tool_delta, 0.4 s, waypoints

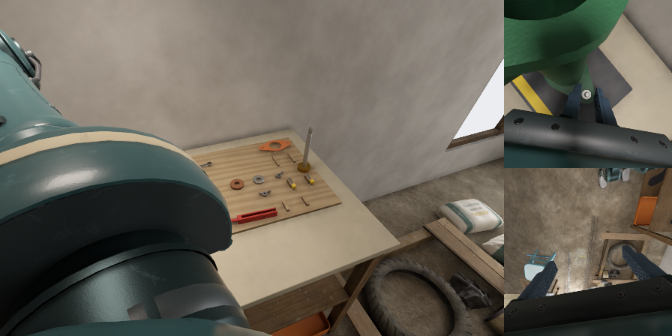R 489 188 -205, 0 100 0, -58 0 81, 110. L -526 537 505, -49 83 28, 49 0 87, 22. Base. Head 54 40. Camera 616, 0 64 76, 100 0 0

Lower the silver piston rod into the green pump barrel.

L486531444498500506500 B500500500 E500500
